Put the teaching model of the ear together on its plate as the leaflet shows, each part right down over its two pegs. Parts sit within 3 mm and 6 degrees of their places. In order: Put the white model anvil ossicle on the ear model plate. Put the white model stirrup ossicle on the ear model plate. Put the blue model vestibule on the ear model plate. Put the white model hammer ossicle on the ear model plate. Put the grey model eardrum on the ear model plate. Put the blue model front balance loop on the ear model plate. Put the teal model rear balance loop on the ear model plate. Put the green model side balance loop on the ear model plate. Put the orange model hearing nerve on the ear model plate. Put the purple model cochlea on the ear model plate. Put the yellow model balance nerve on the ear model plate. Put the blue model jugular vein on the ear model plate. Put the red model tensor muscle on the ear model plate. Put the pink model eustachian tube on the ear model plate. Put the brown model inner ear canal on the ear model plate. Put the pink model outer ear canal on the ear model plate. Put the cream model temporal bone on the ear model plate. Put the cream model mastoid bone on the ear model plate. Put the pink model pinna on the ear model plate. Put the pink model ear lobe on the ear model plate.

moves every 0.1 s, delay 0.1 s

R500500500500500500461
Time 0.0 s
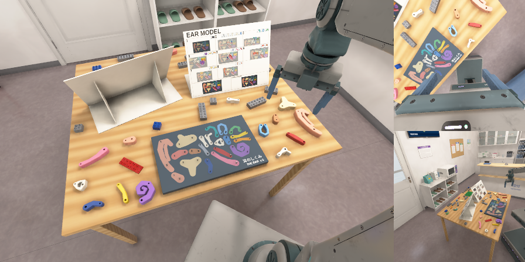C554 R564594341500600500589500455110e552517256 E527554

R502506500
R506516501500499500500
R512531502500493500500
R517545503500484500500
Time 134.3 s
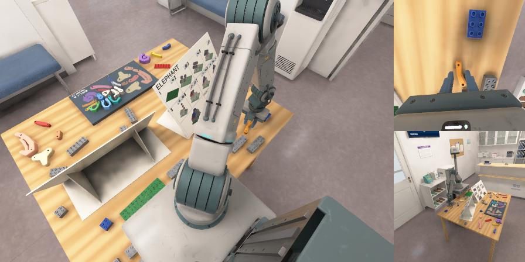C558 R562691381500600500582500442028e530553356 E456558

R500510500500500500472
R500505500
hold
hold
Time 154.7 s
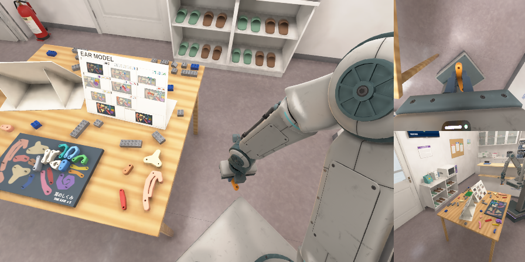C558 R533674308500600500599500513013e552533284 E548558

B439503437
B436504433
B433504432
B431505429
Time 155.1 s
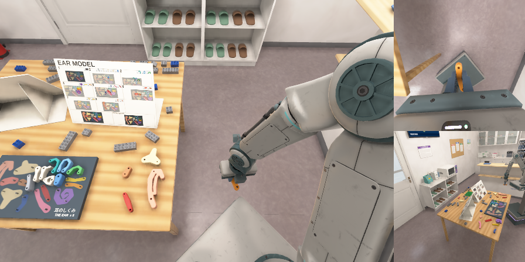C558 R533675308500600500599500513013e552533284 E548558

B429505428
B428505426
B427505427
B427505425
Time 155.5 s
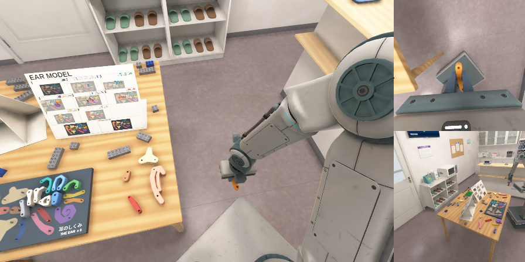C558 R533674308500600500599500513013e552533285 E548558

B427505426
B428505427
B430505429
B432505431
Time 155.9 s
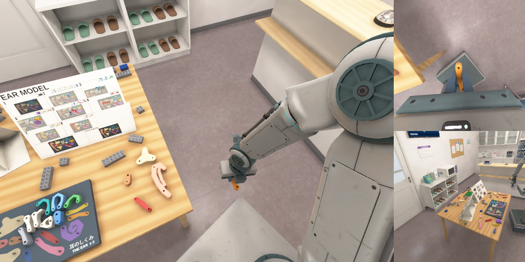C558 R533674308500600500599500513013e552533285 E548558

B435505434
B438505438
B442504442
B446504447
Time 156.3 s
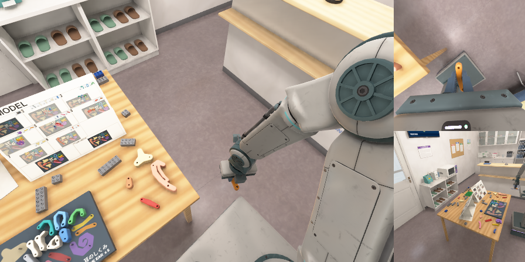C558 R534674308500600500599500513013e552533285 E548558

B450503452
B455503457
B461502463
B466502469
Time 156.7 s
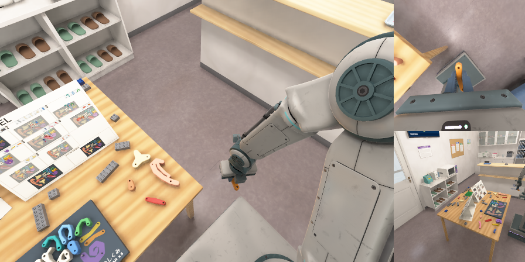C558 R534674308500600500599500513013e552533285 E548558

B472502476
B478501483
R499500500 B485501490
B491501495
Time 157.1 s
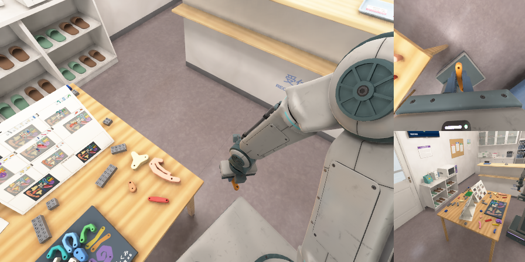C558 R534674308500600500599500513013e552533285 E548558

B496501498
B495501502
B489501506
B480501513
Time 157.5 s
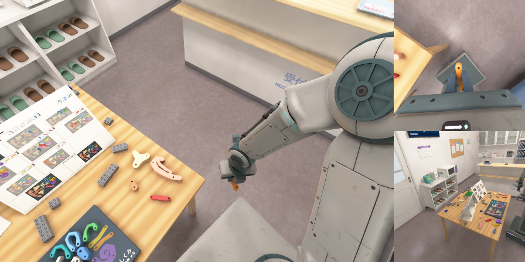C558 R533675308500600500599500513013e551533284 E548558

B471500522
B463499533
B456499539
B450498542
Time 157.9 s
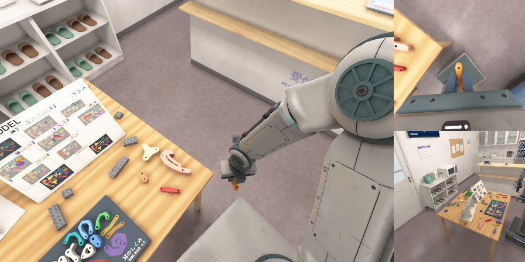C558 R533675308500600500599500513013e551533284 E548558

B445497546
B440496549
B436496549
B433495548
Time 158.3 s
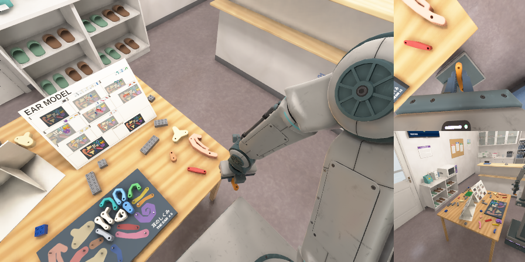C558 R533675308500600500599500513013e552533284 E548558

B430495549
B428495548
B428495546
B429495545
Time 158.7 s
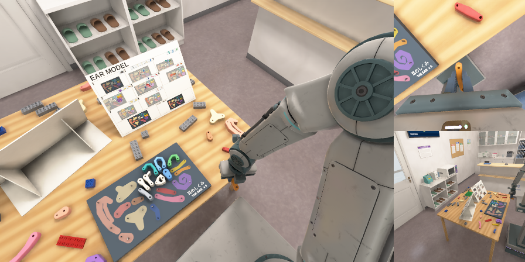C558 R533674308500600500599500513013e552533284 E548558

B431495542
B434495539
B437496536
B441496532
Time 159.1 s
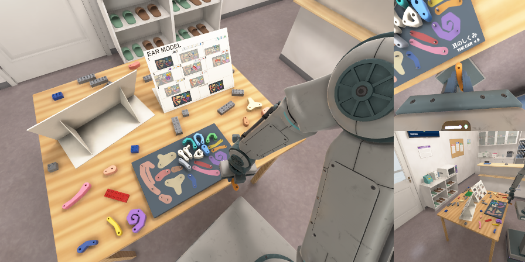C558 R533674308500600500599500513013e552533285 E548558

B447497529
B453497526
B459497521
B466498517
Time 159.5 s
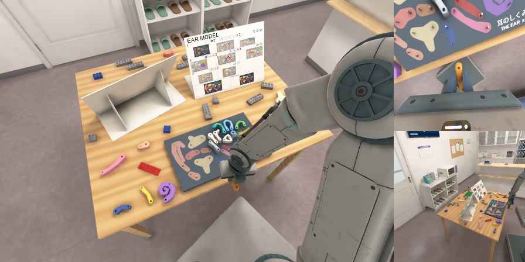C558 R533674308500600500599500513013e552533284 E548558

B474498510
B483498505
B491499501
hold
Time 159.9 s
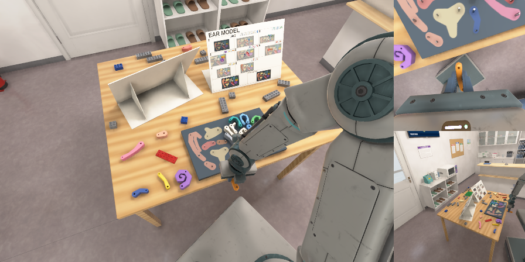C558 R533674308500600500599500513013e552533285 E548558

hold
hold
hold
hold
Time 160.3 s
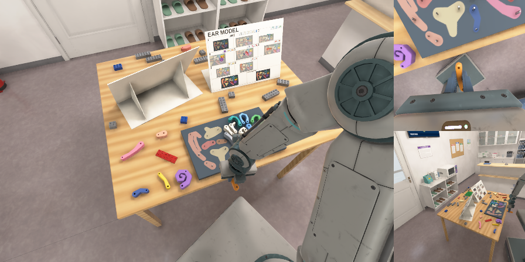C558 R533675308500600500599500513013e551533284 E548558

hold
hold
hold
hold
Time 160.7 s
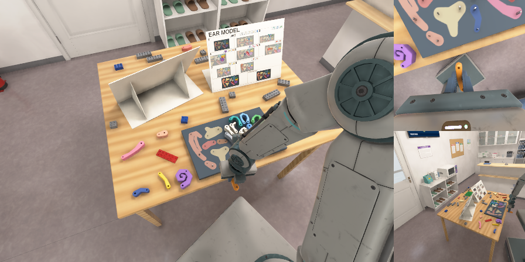C558 R533674308500600500599500513013e552533284 E548558

hold
R507500509500501500500 B500500500
R515501520500503500500
R524501533500513500500
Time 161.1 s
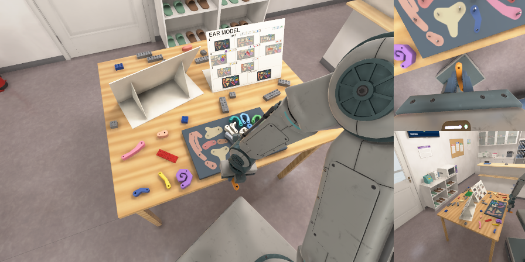C558 R534674310500600500599500513013e553533285 E548558

R531501542500524500500
R534501547500533500500
R535501548501539500500
R535500548501542499500
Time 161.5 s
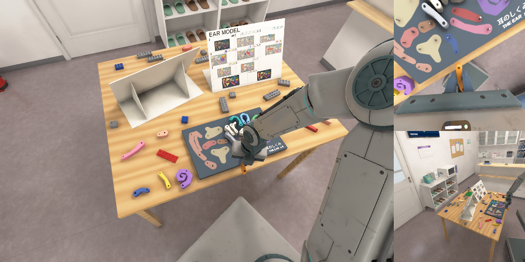C558 R546675327500600500598500481013e562538290 E548558

R535500548500543499500
R535501548500542500500
R535501548501542500500
R535501548501542500500
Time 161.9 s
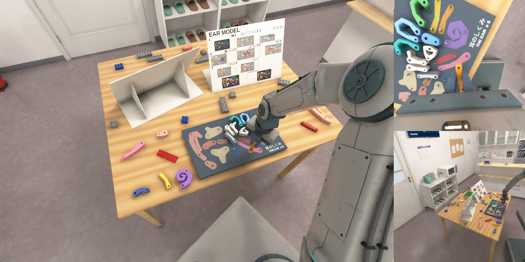C558 R561675348500600499567500426013e567545297 E548558

R534502547501539499500e507526520
R531506542500529499500e508528519
R527509535501518500500
R517513523501509500500
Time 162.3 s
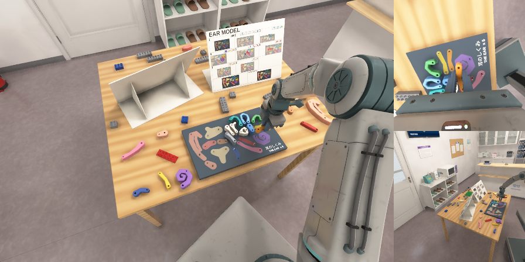C558 R575676368500600499517499402013e569556305 E548558

R508514511
R502509504
hold
hold
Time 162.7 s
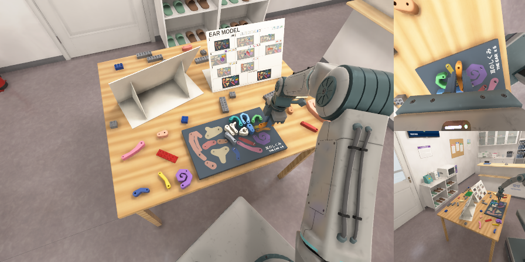C558 R580681375500600500509500400013e571564310 E548558

R500500499
hold
R499500500
R497501500
R497505499
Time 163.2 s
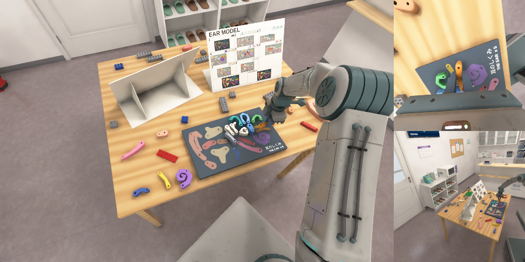C558 R580681375500600500510500400013e571564310 E548558

R498511499
R500514500
R500512500
R500510500
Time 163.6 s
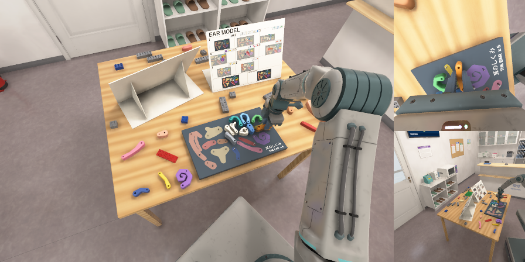C558 R579686375500600500510500400013e571566311 E548558

R500508500
R501506500
hold
hold
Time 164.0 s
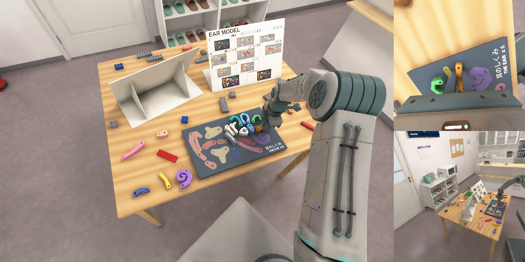C558 R579689375500600500510500400013e571569312 E548558

R500501500500500500510
R500501500500500500509
hold
hold
